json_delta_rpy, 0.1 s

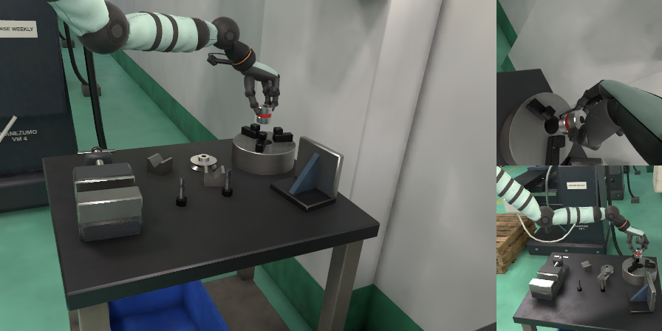R 643 212 933, 14 -25 -96, 93 36 5, 31, tips 15 24 124, 23 70 125, 5 71 125, -12 43 56, -28 40 51. Base. Camera 64 -805 1291, 43 80 -42, 89 -44 8

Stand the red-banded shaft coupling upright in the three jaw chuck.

{"arm": {"position": {"x": 0.8, "y": 0.7, "z": -1.7}, "grip": 0.17}}
